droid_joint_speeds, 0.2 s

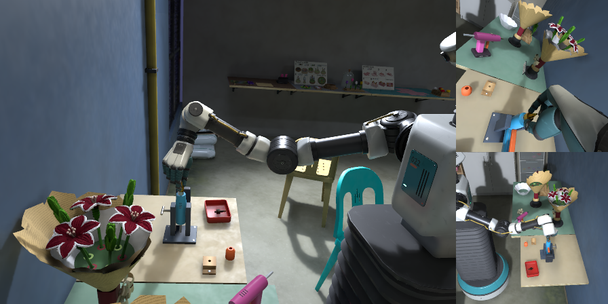R joints 64 17 54 46 -104 -64, 629 -294 198, 0 0 -100, 41 91 0, 5, tips 15 33 124, 15 61 125, 6 44 72, -9 40 63, -21 40 57. Torso joints 349. Base. Camera 602 582 697, -12 -91 -39, -99 10 7

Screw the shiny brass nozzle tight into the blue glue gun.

[-0.68, 0.03, 1.25, -0.28, 0.37, 1.51, 1.00, 0.000, 0.020, -0.007, 0.001, -0.011, -0.006, 0.000, 0.000, -0.011, 0.000, 0.000, -0.011, 0.000, 0.005, -0.001, 0.000, 0.000, 0.000, 0.00]
